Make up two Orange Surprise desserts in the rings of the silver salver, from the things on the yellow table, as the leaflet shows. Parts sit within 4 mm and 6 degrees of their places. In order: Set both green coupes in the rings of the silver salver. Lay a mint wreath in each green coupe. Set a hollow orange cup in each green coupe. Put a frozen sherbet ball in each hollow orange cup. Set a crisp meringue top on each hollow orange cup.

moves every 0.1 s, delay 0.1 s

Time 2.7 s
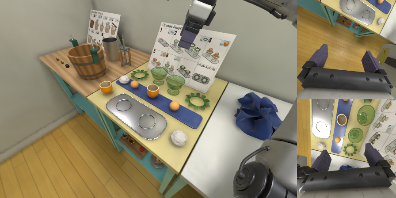C544 R531535360476597508524498597094e608517316 L427525280527589538590491457094e412520189 E450545

hold
R500499500 L500499500
R500495500e500495500 L500495500e500495500
R500490500e500490500 L500490500e500489500
R500485500e500485500 L500485500e500484500
R500481500e500481500 L500481500e500482500
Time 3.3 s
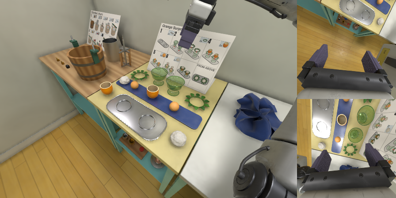C544 R531534360476597508524498597094e608516315 L427525280527589538590491457094e412518189 E450545

R500476500e499478499 L500476500e501478501
R500474500e498476499 L500474500e502477501
R500476500e499477499 L500476500e501478501
R500478500e500479500 L500478500e500479500
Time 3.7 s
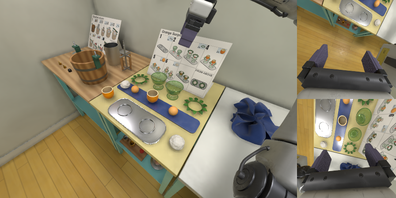C544 R531533360476597508524498597094e607515315 L427524280527589538590491457094e412518189 E450545

R500479500e500479500 L500480500e500479500
R500481500e500480500 L500481500e499480500
R500480500e500480500 L500480500e500480500
R500480500e500480501 L500480500e500480500
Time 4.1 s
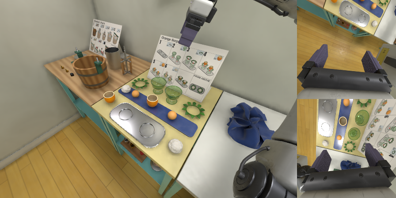C544 R531533360476597508524498597094e607515315 L427524280527589538590491457094e412518189 E450545

R500479500e500479500 L500478500e500479500
R500480500e500479500 L500480500e500479500
R500481500e500480500 L500481500e500480500
R500479500e500480500 L500480500e500480500
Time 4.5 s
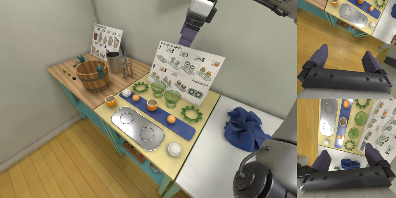C544 R531533360476597508524498597094e607515315 L427524280527589538590491457094e412518189 E450545

R500479500e500480500 L500479500e500480500
R500481500e500480500 L500480500e500480500
R500481500e500480500 L500480500e500480500
R500479500e500480500 L500480500e500480500
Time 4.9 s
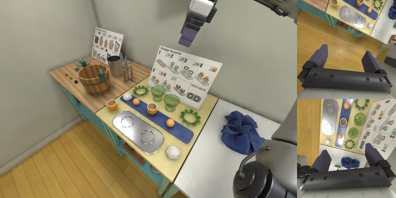C544 R531533360476597508524498597094e607515315 L427524280527589538590491457094e412518189 E450545

R500480500e500480501 L500481500e499480500
R500480500e500480501 L500480500e499479500
R500479500e500478500 L500478500e500478500
R500478500e500478500 L500477500e501478500
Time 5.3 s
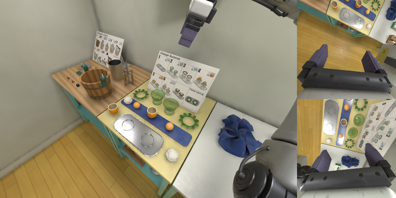C544 R531533360476597508524498597094e607515315 L427524280527589538590491457094e412518189 E450545

R500479500e500479500 L500479500e500479500
R500480500e500480500 L500481500e500480500
R500482500e501481500 L500483500e499481500
R500486500e502483501 L500486500e498482498
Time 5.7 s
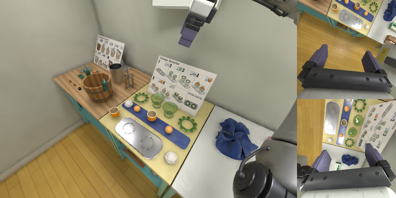C544 R531533360476597508524498597094e607516315 L427524280527589538590491457094e412518189 E450545

R500492500e502489501 L500491500e498488499
R500497500
hold
hold
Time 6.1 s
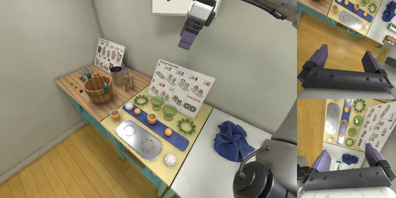C544 R531535360476597508524498597094e608517315 L427526280527589538590491457094e412520188 E450545

hold
hold
R500499500 L500499500
R500497500e500497500 L500497500e500497500
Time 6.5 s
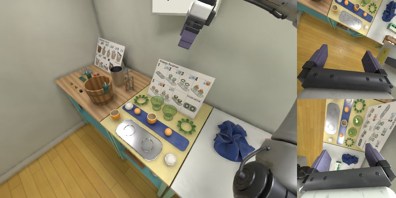C544 R531535360476597508524498597094e608517315 L427525280527589538590491457094e412519188 E450545

R500493500e500493500 L500493500e500493500
R500488500e500488500 L500488500e500488500
R500483500e500483500 L500483500e500483500
R500478500e500479500 L500478500e500479500
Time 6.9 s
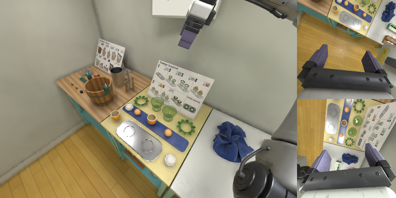C544 R531534360476597508524498597094e608517315 L427525280527589538590491457094e412519189 E450545

R500475500e499477500 L500475500e501477501
R500473500e498476499 L500473500e502477502
R500476500e499477499 L500476500e502478501
R500479500e499479500 L500479500e501479500
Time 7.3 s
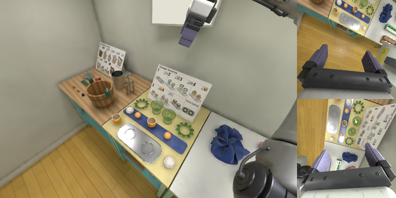C544 R531533360476597508524498597094e607516315 L427523280527589538590491457094e412519189 E450545

R500481500e500481500 L500481500e500480500
R500481500e500481501 L500481500e499481500
R500480500e500480500 L500480501e499480500
R500478500e500478500 L500479500e500479500
